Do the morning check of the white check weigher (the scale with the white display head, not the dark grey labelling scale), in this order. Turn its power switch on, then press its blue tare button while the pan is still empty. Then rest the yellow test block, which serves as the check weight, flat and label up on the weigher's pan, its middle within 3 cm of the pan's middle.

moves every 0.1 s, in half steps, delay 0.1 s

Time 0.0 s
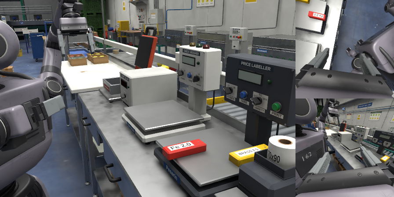C517 R442544385519507598595472484094e398604330 L434530493518590460409500458094e390528557

hold
L510502507494498499500
L524506519486496502500
L545514531476496504500
L561520539467494504500
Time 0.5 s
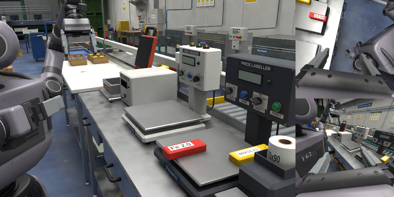C517 R442544385519507598595472484094e398604330 L439532496518586452410495456094e394534561

L574524540464494505500
L584526539464494505500e549578528
L589526541465496503500e540570519
L591526547464496500500e522558513
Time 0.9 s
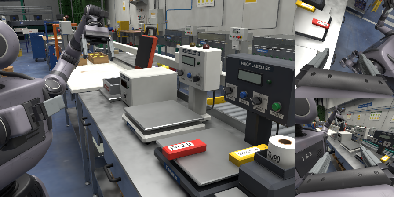C517 R442544385519507598595472484094e398604330 L453536504518573434412482456094e402547567

L586524551464494496500
L579524552465492494500
L568522551466492492500
L560522549466490488500
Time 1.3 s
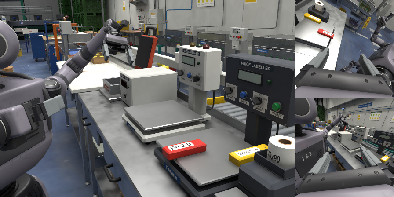C517 R442544385519507598595472484094e398604330 L472541515523550416413472460094e404558569

L554520544467486486500
L549518542469484487500
L544516537470484488500
L543516534471482486500
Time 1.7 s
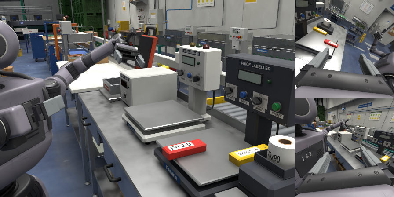C517 R442544385519507598595472484094e398604330 L482545523534529410414471458094e400562569

L541516534472478484500
L539516534473476487500
L535516533475474488500
L535516533477474489500
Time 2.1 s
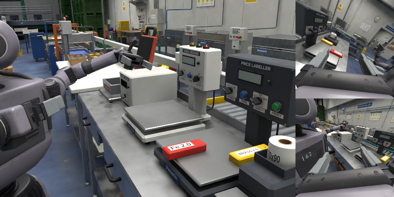C517 R442544385519507598595472484094e398604330 L490548531549506413418470451094e396567570

L533516534477472489500
L532518535478470491500
L531518537478468494500
L528518538480468495500
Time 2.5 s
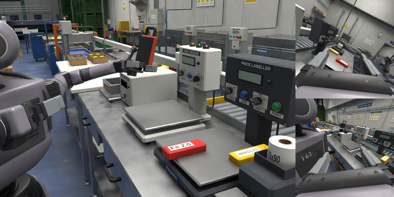C517 R442544385519507598595472484094e398604330 L497551538566488426427467440094e392572569

L528518538482468496500
L527518540483466498500
L526518542482466500500
L525518541484466501500
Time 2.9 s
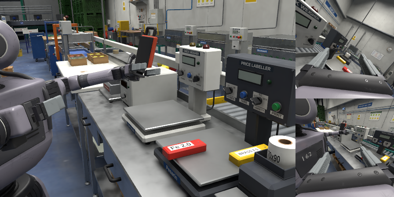C517 R442544385519507598595472484094e398604330 L503555546581478446442459429094e388579568

L526520542485466504500
L526520542484464506500
L525518544486464506500
L525518545488466507500
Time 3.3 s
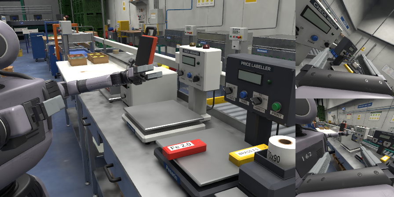C517 R442544385519507598595472484094e398604330 L509559556593475474465448422094e387585566

L525520545487466509500
L525520544486466511500
L524518543486466511500
L522518542487466514500
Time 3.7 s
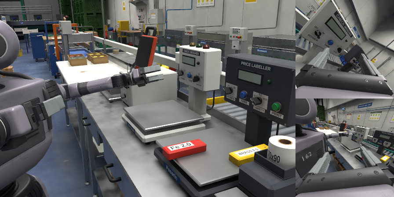C517 R442544385519507598595472484094e398604330 L515564565598481500488439422094e390588566

L520520541487466514500
L518520540489466514500
L516518537489466513500
L512518535489468513500
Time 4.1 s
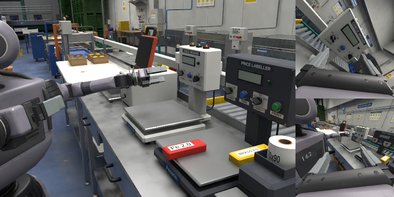C517 R442544385519507598595472484094e398604330 L518567573597491522510432427094e393586567

L507516528490472511500
L503512521494478508500
L501508512496486505500
L502502505
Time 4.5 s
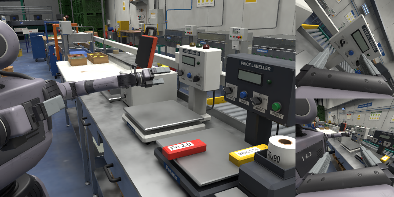C517 R442544385519507598595472484094e398604330 L519570578592499540528429435094e399584568

hold
hold
L502500501500500500483
L516500512
L533502523500500500460
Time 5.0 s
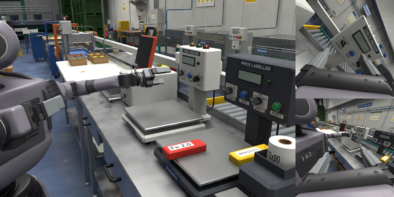C517 R442544385519507598595472484094e398604330 L520570579591500541529429436094e400584568

L552502534500500500460
L559502538500500500465e556486499
L557500534
L549500526500500500495
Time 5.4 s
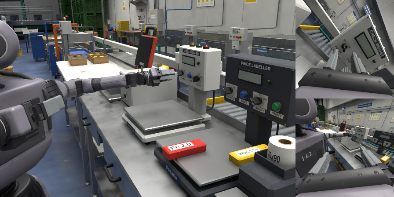C517 R442544385519507598595472484094e398604330 L529571585591500541529429436039e408581568

L540500519
L531500513
L516500508
L505500503
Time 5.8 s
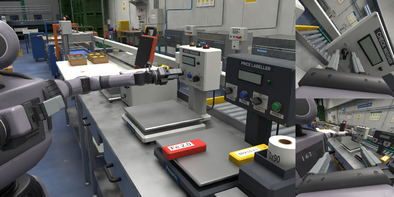C517 R442544385519507598595472484094e398604330 L539571590591500541529429435034e417577567

hold
L500500500500500500466
hold
hold
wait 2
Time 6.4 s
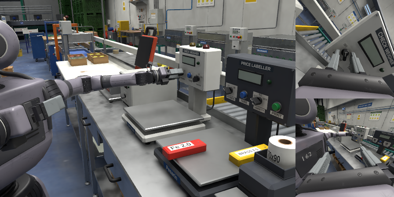C517 R442544385519507598595472484094e398604330 L539571590591500541529429436034e417577567

hold
hold
hold
L500500500505500504500
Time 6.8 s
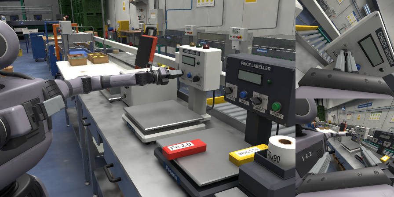C517 R442544385519507598595472484094e398604330 L539571590592499540528429435010e417577567

L500500500529500514500
L500500500556500527500
L500500500580498537500
L500500500594498544500
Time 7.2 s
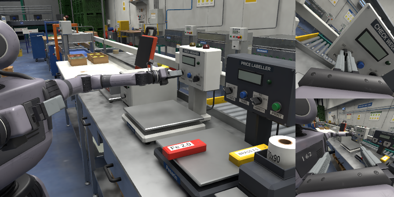C517 R442544386519507598595472484094e398604330 L539571590592499540535453419010e416576568

L501500498600498546500e502482501
L501498498600498546500
L502498496596498545500
L503498495587498540500
